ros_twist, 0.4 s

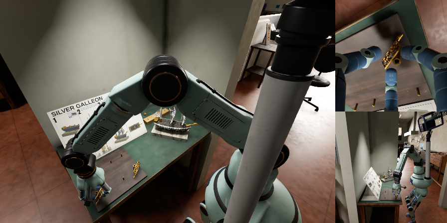R 332 430 48, 0 -4 -100, 82 58 -2, 31, tips 0 -24 146, 21 12 146, -20 12 146. Base. Camera -75 465 705, 58 -56 -60, -67 -74 5

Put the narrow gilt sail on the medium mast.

twist: {linear: {x: 0.002, y: 0.001, z: -0.036}, angular: {x: 0.00, y: 0.00, z: 0.00}}
gripper: {position: 0.031}
thumb: {thumb_x: 0.000, thumb_y: 0.000, thumb_z: 0.000}
index: {index_x: 0.000, index_y: 0.000, index_z: 0.000}
middle: {middle_x: 0.000, middle_y: 0.000, middle_z: 0.000}
cmd_vel: {linear: {x: 0.000, y: 0.000}, angular: {z: 0.000}}
